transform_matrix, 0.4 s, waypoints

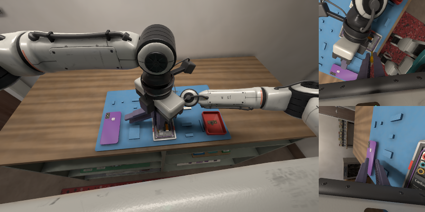R 409 80 54, 5 90 -44, -2 -44 -90, 20. L 331 -32 132, 0 0 -100, -83 -56 1, 10. Base. Head -8 54. Camera 142 -9 500, 58 -8 -81, -13 -99 0
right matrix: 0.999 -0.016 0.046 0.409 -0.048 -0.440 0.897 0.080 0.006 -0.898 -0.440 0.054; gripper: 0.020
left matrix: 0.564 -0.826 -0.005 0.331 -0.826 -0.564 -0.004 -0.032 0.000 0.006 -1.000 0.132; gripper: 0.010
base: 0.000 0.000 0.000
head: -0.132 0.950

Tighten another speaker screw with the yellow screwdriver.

left matrix: -0.365 -0.931 -0.006 0.331 -0.931 0.365 0.000 -0.032 0.002 0.006 -1.000 0.129; gripper: 0.000
head: -0.134 0.949
